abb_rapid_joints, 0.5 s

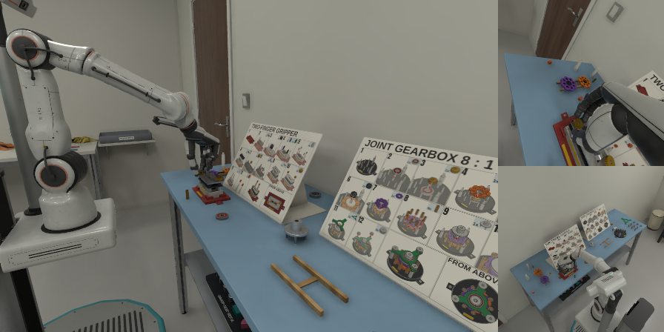R joints 14 -8 126 28 51 -89, 514 9 91, 0 0 -100, 81 59 0, 26, tips 22 44 176, 34 93 177, 9 92 177, -14 61 81, -32 60 74. Torso joints 417. Base. Camera 232 -1001 387, 43 86 -26, 89 -45 -1
MoveAbsJ [13.6,-7.7,126.2,27.9,51.2,-89.4], vmax, fine, tool0;
g_MoveTo 26.4;
Set_thumb [21.7,44.5,176.3];
Set_index [34.2,92.7,177.5];
Set_middle [8.9,91.7,177.4];
Set_ring [-14.1,60.6,80.6];
Set_little [-31.6,59.6,73.8];
Set_torso [417.5];
Set_base [0.0,0.0,0.0];

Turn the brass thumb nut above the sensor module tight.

g_MoveTo 34.3;
Set_thumb [22.0,38.4,176.2];
Set_index [34.2,94.7,177.5];
Set_middle [8.9,94.0,177.4];
Set_ring [-14.0,56.2,91.6];
Set_little [-29.7,54.5,83.1];
